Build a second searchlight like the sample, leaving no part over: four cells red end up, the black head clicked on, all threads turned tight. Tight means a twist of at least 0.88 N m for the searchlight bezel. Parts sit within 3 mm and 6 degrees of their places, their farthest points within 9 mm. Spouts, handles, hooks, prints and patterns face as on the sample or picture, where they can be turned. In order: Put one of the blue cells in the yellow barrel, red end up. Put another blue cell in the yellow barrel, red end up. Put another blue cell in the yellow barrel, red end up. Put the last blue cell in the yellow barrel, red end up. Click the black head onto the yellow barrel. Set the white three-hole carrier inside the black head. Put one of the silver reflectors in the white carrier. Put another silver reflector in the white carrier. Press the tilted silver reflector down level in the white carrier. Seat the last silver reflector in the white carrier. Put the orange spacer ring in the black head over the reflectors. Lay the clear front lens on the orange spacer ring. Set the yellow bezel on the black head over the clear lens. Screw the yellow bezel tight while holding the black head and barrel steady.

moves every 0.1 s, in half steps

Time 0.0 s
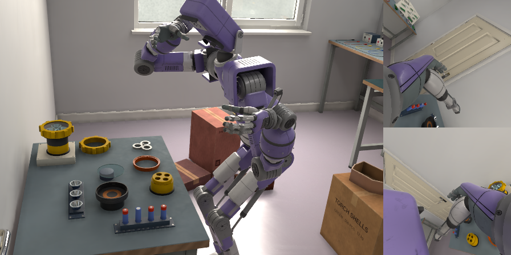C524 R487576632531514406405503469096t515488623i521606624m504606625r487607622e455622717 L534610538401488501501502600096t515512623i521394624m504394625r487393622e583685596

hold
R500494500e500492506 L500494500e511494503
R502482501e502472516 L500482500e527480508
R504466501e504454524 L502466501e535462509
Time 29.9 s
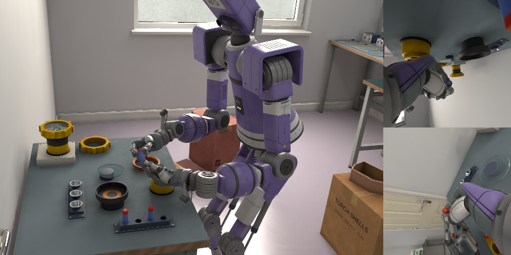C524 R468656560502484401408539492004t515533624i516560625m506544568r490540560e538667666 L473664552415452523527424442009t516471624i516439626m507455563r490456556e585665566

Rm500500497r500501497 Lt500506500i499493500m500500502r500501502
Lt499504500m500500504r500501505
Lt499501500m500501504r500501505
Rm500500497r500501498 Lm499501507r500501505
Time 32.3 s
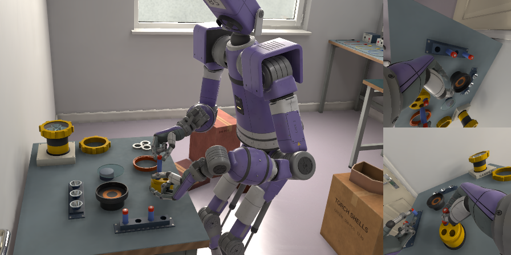C524 R484668573487556418401499515005t516533624i516560625m507545562r490543556e528666679 L483671534407509535502405530016t515475624i515432625m506456574r490460566e597657551

L509500485464496489500
R500500500 L509500485464496489500
L508502483462498487500
Rt500510497 L508502483462498487500
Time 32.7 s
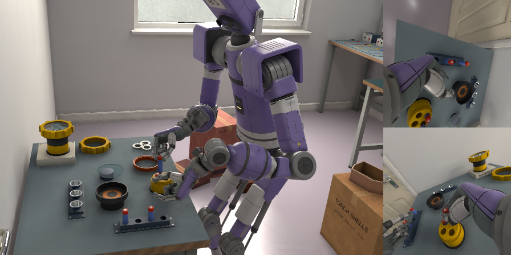C524 R484668573487556418401499515005t516533624i516560625m507545562r490543556e528666679 L484672531408526528493416554016t515475624i515432625m506456574r490460566e597657551

L508500483462496489500
L509500485462496489500
L509502487462496489500
L507502488464498489500e499502502
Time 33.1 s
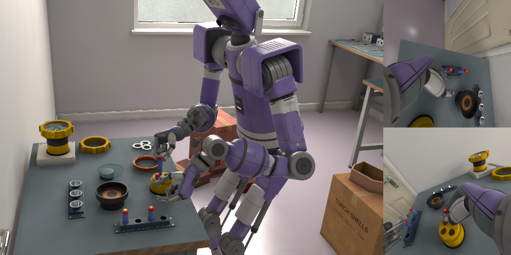C524 R484668573488556418401500515004t516533624i516560625m507545562r490543556e528666679 L486673527410540517485435575016t515475624i515432625m506456574r490460566e597658552

L509502485464498489500e498502501
L508502483464496489500e499502502
L509504485462496489500
L507502488462496489500
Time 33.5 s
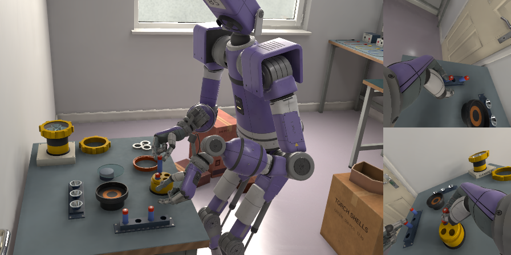C524 R484668573488556418401500515004t515533624i516560625m507545562r490543556e528666679 L488674523414550503479459589016t515475624i515432625m506456574r490460566e597658552

L507504488464496489500
L507504486462496489500
L507504486464498489500e501502504
L507502488466498490500e502500499
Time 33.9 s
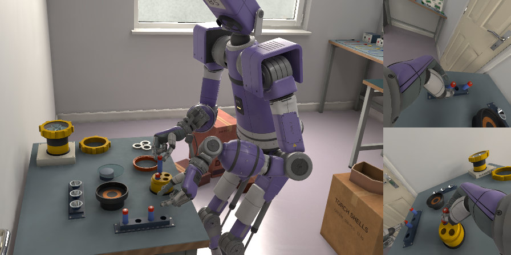C524 R484668573488556418401500515004t515533624i516560625m507545562r490543556e528666679 L490675520418556487475486596016t515475624i515432625m506456574r490460566e596659555

L507502488471498493500
L504502493480498495500
L503502495488498495500
L501500498493498498500
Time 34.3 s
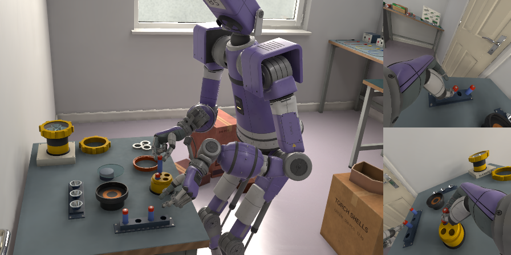C524 R484668573488556418401500515004t515533624i516560625m507545562r490543556e528666679 L491675518421557478473500596016t515475624i515432625m506456574r490460566e597659555

hold
hold
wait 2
R500502500501500502500
R499502498
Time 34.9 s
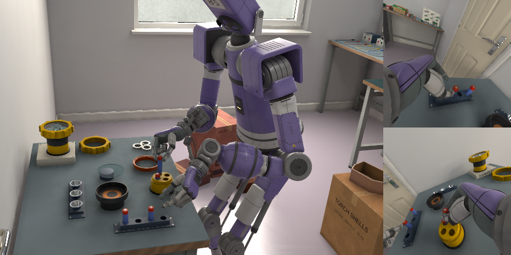C524 R484668573487557419401499515004t515533624i516560625m507545562r490543556e528666679 L491675518421557477473501596016t515475624i515432625m506456574r490460566e596659556

R499506498502500501500
R499510498503500503500
R500520500
R500530500
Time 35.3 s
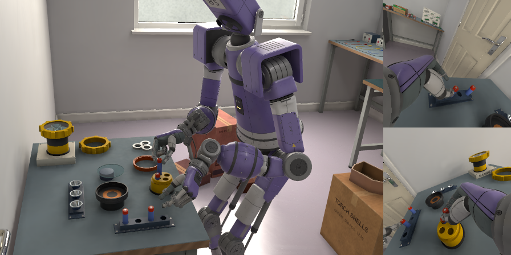C524 R484671573486557419401497515004t515533624i516560625m507545562r490543556e528666679 L491675518421557478473501596016t515475624i515432625m506456574r490460566e596659556

R500538500
R498540501e501498510
R500536500e498498509
R500528500
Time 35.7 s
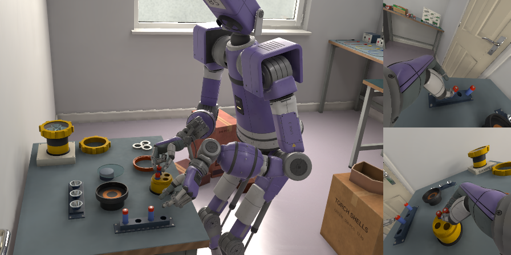C524 R484679573486557419401497515004t515533624i516560625m507545562r490543556e529666681 L491675518421557477473501596016t515475624i515432625m506456574r490460566e596659556

R501520502
R500510500
R500504500
hold
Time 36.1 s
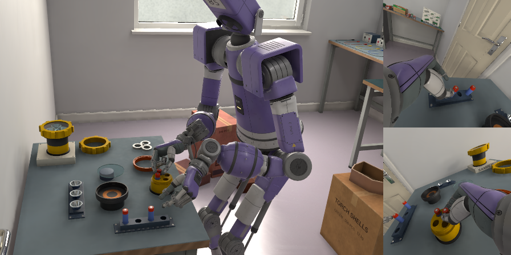C524 R484681573486557419401497515004t516533624i516560625m507545562r490543556e529666681 L491675518421557478473501596016t515475624i515432625m506456574r490460566e596659556

Rt501505499i501492498
Rt501502500i501495499m500500501r500500501
Rm500500503r500499502
Rt500504499m500499503r500499503
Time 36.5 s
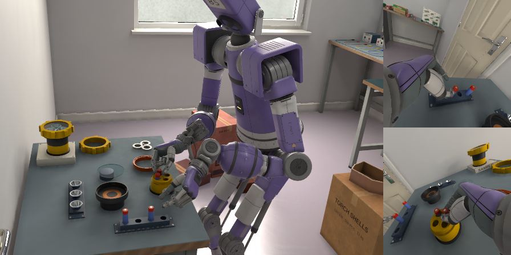C524 R484681573486557419401497515006t516531624i516560626m507545563r490543556e529666681 L491675518421557478473501596016t515475624i515432625m506456574r490460566e596659556

Rt500503499i500497499m500500502r500499502
Rt500501500i500499500m500500499r500501499 L498502499
Rt500499500i500501500m500500498r500501498 L493506498
Ri500501500m500500498 L484512496500502500500
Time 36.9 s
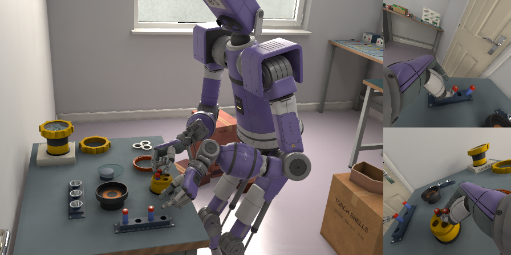C524 R484681573486557419401497515007t516531624i516561626m507545564r490543557e529666681 L491675518421557478473501596016t515475624i515432625m506456574r490460566e596659556

Rt500498500i500502500 L478516495
Rt500497500i499503500 L476518494
Rt500496500i499504500 L474518494502500499500
Rt500498500i500504500m500500502r500499504 L478518493
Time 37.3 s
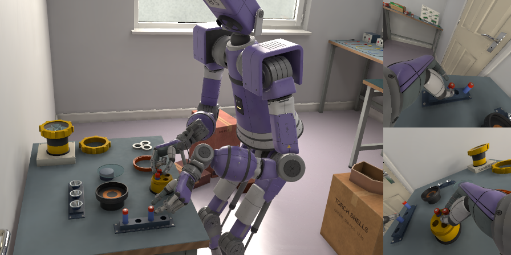C524 R484681573486557419401497515012t516527624i515565626m507544563r490543556e529666681 L485680516421557478474500596016t515475624i515432625m506456574r490460566e591661556

Rm500499507r500498506 L482514494t500497500i500502500e482502494
R500496500i500501500m500499505r500497507 L489510497t500495500i500504500
R500490500r500499505 L493504498
R499478504502498501500t499500500m500499504r500500504 Lt500496500i500504500
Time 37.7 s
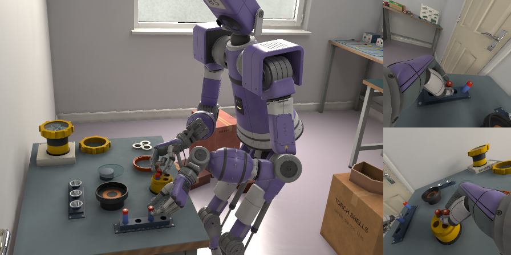C524 R484679573486557419401497515013t516527624i515567626m507543568r490540564e529666681 L483681516421557479474500596010t516470624i515435625m506456574r490460566e589661555

R495468512504494501500 Lt499496500i500504500
R483460523509488504500 Lt499496500i500504500
R470460528514482505500t500503500i500496500m499501503e430486533 Lt499496500i500504500
R453464533518476506500i500496499 Lt500499500i500501500
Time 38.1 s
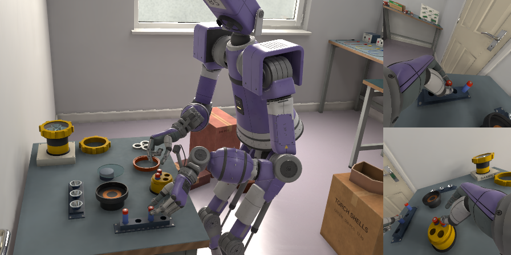C524 R480671578493563423400493504011t515528624i515565626m506543573r490541566e521664685 L483681516421557479474500597005t515468625i515438626m506456574r490460566e588661555

R437470537522470507500t501508499i501491498m500501500r500500499 Lt501495498i501505498m500500499r500500499
R429478545523468509500t500501500i500498500m500501501r500499500 Lt501491497i501509497m500500497r500500497
R426484556523468509500t500503499i500496499e394426571 Lt501488496i502511496
R430488572522470507500t499499501i499502501e406410584 Lt501489497m500500497r500500497
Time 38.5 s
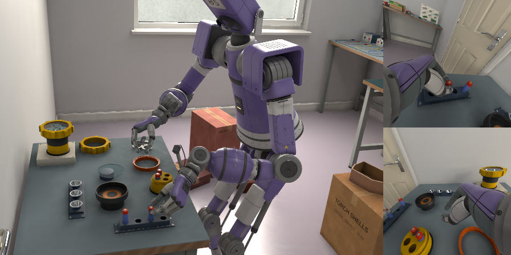C524 R465668589504575434403488480005t515532624i516560625m506544574r490540566e499653697 L483681516421557479474500596004t515467624i516439625m506456572r490460563e588661555

R439492584522472507500i500501500e428400591 Lm500500497r500500497
R452496595522470507500 Lm500500497
R463498605522470507500 Li501509497m500500497r500500497
R478504607522470507500t500500499
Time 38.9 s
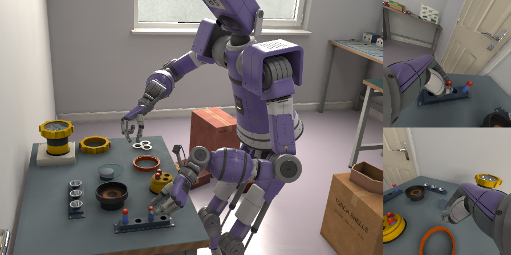C524 R456667606512584447409488461006t515531625i516561625m506544574r490540566e488631716 L483681516421557479474500597004t515467624i516439625m507456568r490460561e589661555

R488508606524470506500 Lm500500497r500499497
R499512601524470506500
R510514596522470507500
R516520595523468509500 Lm500500497r500499498
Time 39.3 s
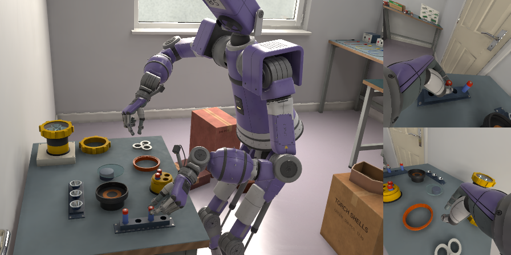C524 R456670631516593468422492438006t515531624i516561625m506544574r490540566e489608730 L483681516421557479474500597004t515467624i516439625m507456566r490459558e589661555

R520526584522470507500
R518532576522472507500
R515532564518476506500
R508528547513484503500
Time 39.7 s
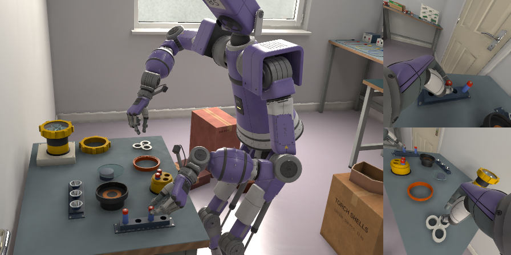C524 R459676646516597483434498425006t515531624i516561625m506544574r490540566e492596735 L483681516421557479474500597004t515467624i516439625m507456563r490458556e589661555

R504520530509490502500
R502510514
hold
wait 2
L500492500
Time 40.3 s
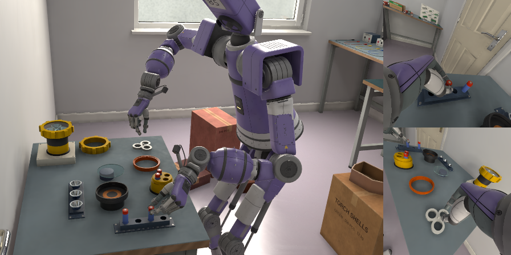C524 R460679650516598487438500422006t515531624i516561625m506544574r490540566e493595735 L483681516421557479474500596004t515467624i516439625m507456563r490458556e588661555

L500484500
L500468500
L501454502
L501448510e496496491
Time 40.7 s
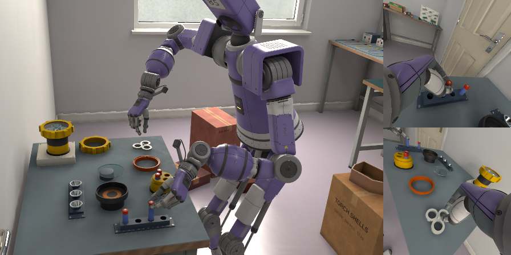C524 R460678650516598487438500422006t515531624i516561625m506544574r490540566e493595735 L483675516421557479474500596004t515467624i516439625m507456563r490458556e588661555

L504450522e495498495
L507462544e497506513
L509476568e498514533
L507490591e498516550
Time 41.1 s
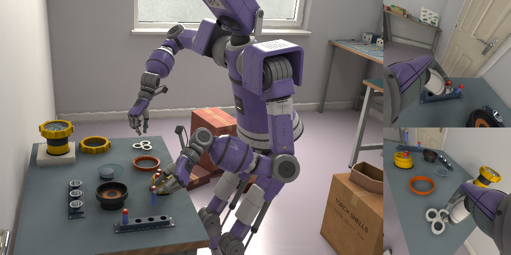C524 R460679650516598487438500422006t515531624i516561625m506544574r490540566e493595735 L484667525421558479474500596004t515467624i516439625m507456563r490458556e587662557

L507498606e498516563
L505504608e497516569
L507504608e499512568
L513504608e500508548
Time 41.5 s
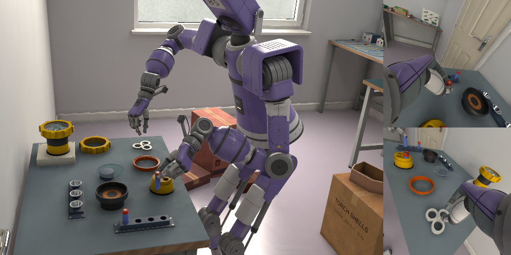C524 R460679650516598487438500422006t515531624i516561625m506544574r490540566e493595735 L485667547421558478474500596004t515467624i516439625m507456563r490458556e586665571

L519502605e502504532
L524504591e507502533
L525504580e514498538
L521504557e514498529
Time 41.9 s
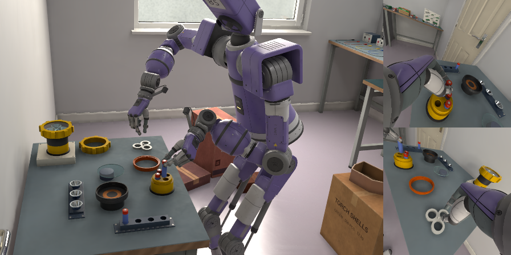C524 R460678650516598487438500422006t515531624i516561625m506544574r490540566e493595735 L489668565421557478474500596004t515467624i516439625m507456563r490458556e588666579

L513502534
L506502515
hold
hold
hold
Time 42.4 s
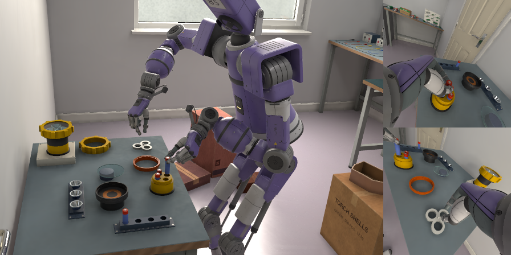C524 R460678650516598487438500422006t515531624i516561625m506544574r490540566e493595735 L492668572421557479474500596004t515467624i516439625m507456563r490458556e589665581

hold
L500500500
L500502500
L500506500
L500510500499500498500
L500520500
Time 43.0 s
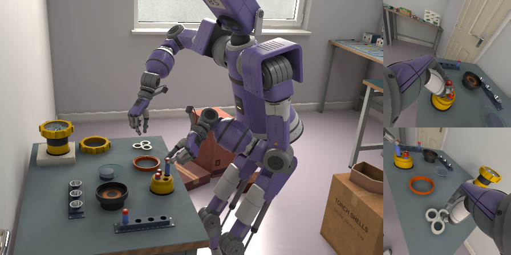C524 R460678650516598487437500422006t515531624i516561625m506544574r490540566e493595735 L492669572421558478474500596004t515467624i516439625m507456563r490458556e589665581

L500530500
L500538500
L500540500
L500536500
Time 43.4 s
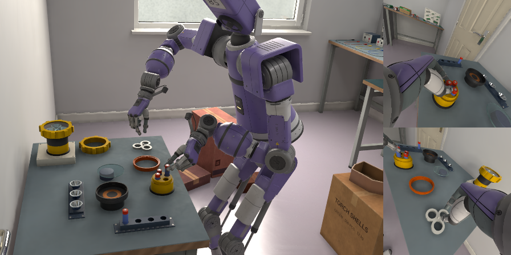C524 R460678650516598487437500422006t515531624i516561625m506544574r490540566e493595735 L492677572421558478474500596004t515467624i516439625m507456563r490458556e591665581

L500528500
L500518500e500500492
L500508500
L500502500
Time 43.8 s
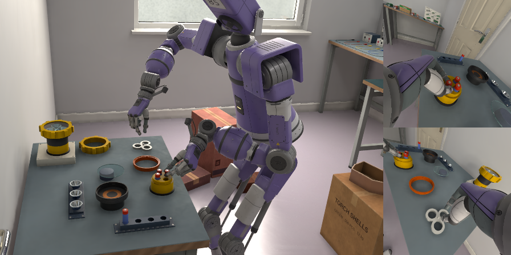C524 R460678650516598487437500422006t515531624i516561625m506544574r490540566e493595735 L492681572421558478474500596004t515467624i516439625m507456563r490458556e591665580

hold
hold
Lt501495499i501505499
Lt500501500i500501500
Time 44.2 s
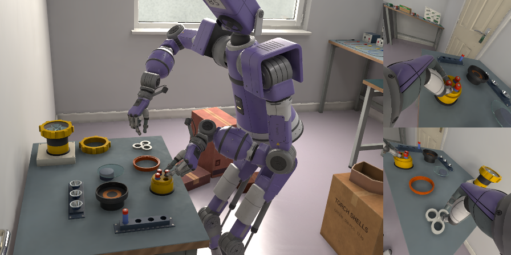C524 R460678650516598487437500422006t515531624i516561625m506544574r490540566e493595735 L492681572421558478474500596004t515467624i516439625m507456563r490458556e591665580

Li500499500
Lt500502500i500499500
Lt500502500i500498500
Lt500503500i500498500
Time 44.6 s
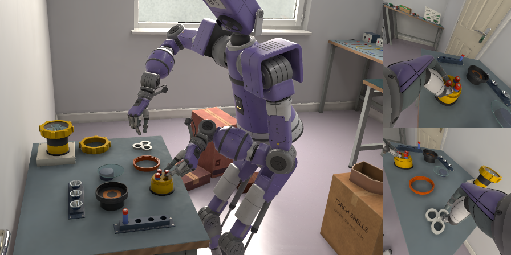C524 R460678650516598487437500422006t515531624i516561625m506544574r490540566e493595735 L492681572421558478474500596008t515469624i516437625m507456563r490458556e591665580

hold
Lt500501500
Li500501500
Li500501500
L500498500
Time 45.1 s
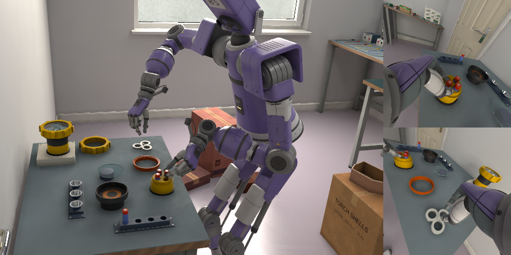C524 R460678650516598487437500422006t515531624i516561625m506544574r490540566e493595735 L492681572421558478474500596010t515471624i516436625m507456563r490458556e591665580

L500496500
L499486496t500501500i500499500m500500502r500501502
L497472488500502500500t500502500m500500504r500501505
L487462474500508500500i500498500r500501505
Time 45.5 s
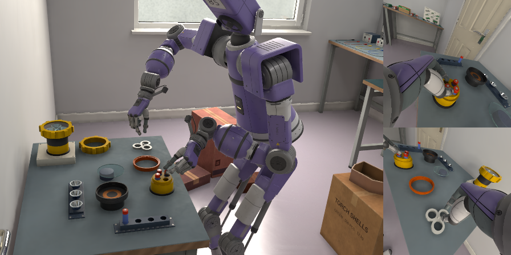C524 R460678650516598487437500422006t515531624i516561625m506544574r490540566e493595735 L491677570421558479475500597011t515472624i516435625m507456566r490459559e591665579

L474458455500512500500m500500507r500501506
L462462433500516500500t500503500i500497500r500501505e481498435
L455470415500520500500t500502500r500501504e480492414
L456478402501522502500i499498500m499500502e491482401
